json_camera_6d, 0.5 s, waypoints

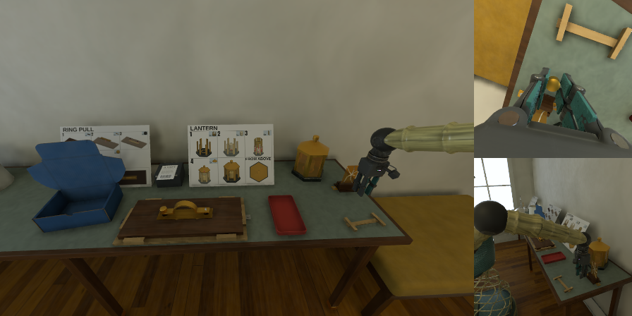R 529 131 764, 1 85 53, -98 11 -15, 23. Camera 1350, 0 -85 -52
{"arm": {"position": [0.529, 0.131, 0.764], "rotation": [0.188, 0.523, -0.831, -0.982, 0.109, -0.154], "gripper": 0.023}}

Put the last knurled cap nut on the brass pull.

{"arm": {"position": [0.345, 0.119, 0.711], "rotation": [0.697, 0.379, -0.609, -0.717, 0.373, -0.589], "gripper": 0.012}}
